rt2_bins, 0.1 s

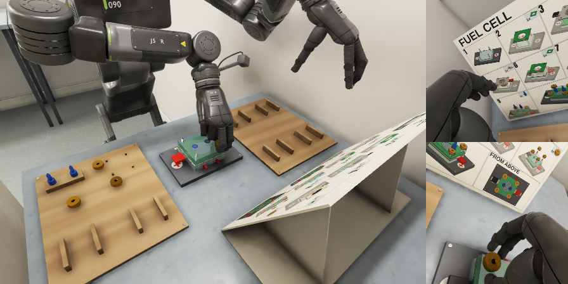R 517 35 58, 0 0 -100, 96 -27 0, 27, tips 11 26 124, 25 68 126, 5 66 125, -10 41 57, -22 41 51. L 618 225 235, 0 -1 -100, -94 -33 0, 96, tips 15 12 123, 21 -106 124, 4 -106 125, -13 -107 122, -28 -105 102. Base. Camera 889 -249 446, -63 45 -64, 56 83 3

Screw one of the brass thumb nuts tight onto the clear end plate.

0 128 128 128 128 128 166 183 129 128 128 128 128 128 129 129 128 128 128 129 128 127 129 128 128 128 128 128 128 0 128 128 128 128 128 128 128 128 128 128 128 128 128 128 128 128 128 128
